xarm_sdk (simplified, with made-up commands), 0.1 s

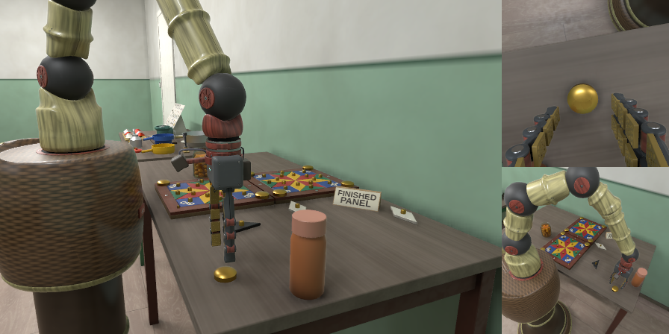R 446 -358 70, 0 1 -100, -20 98 1, 61. Base. Camera 455 -997 371, 6 97 -23, 100 -6 0
arm.set_servo_cartesian([446.4, -357.6, 69.7, 179.3, 0.1, -168.4])
arm.set_gripper_position(393)
base.move(0.0, 0.0, 0.0)

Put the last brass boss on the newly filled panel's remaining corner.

arm.set_servo_cartesian([445.6, -365.3, 51.0, 180.0, 0.0, -168.9])
base.move(0.0, -0.2, 0.0)
